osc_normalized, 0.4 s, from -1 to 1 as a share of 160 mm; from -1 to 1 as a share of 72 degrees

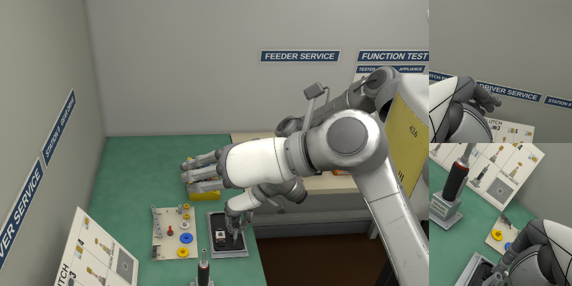R 517 -42 891, 5 1 -100, 99 13 5, 1, tips 16 38 135, 18 62 136, 7 48 68, -12 46 60. L 587 266 1394, 34 -66 -67, -90 -43 -3, 104, tips 9 10 133, 25 -112 135, 7 -113 135, -11 -113 131. Camera 600 762 1776, 0 -83 -56, -100 -2 4

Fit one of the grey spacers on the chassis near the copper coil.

[0.004, -0.001, -0.026, 0.000, 0.000, 0.000, 1.00, 0.000, 0.000, 0.000, 0.000, 0.000, 0.000, 0.000, 0.000, 0.000, 0.000, 0.000, 0.000, 0.000, 0.000, 0.000, 0.000, 0.000, 0.000, -1.00, 0.000, 0.000, 0.000, 0.000, 0.000, 0.000, 0.000, 0.000, 0.000, 0.000, 0.000, 0.000]
